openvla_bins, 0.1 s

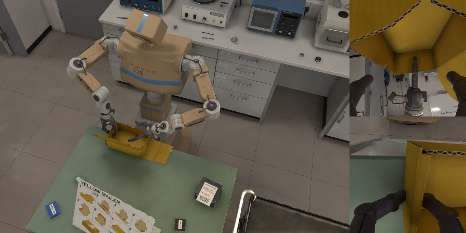R -390 111 1938, 6 76 65, 94 17 -29, 2, tips 0 -8 143, 0 11 145. L -232 90 1867, -81 13 58, -36 67 -65, 115, tips 0 69 146, 0 -63 147. Base. Camera 2506, 1 -61 -79

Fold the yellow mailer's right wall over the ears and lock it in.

128 128 128 128 128 128 0 128 128 128 128 128 128 112 122 132 127 126 130 213 128 125 128 128 129 128 128 128 128
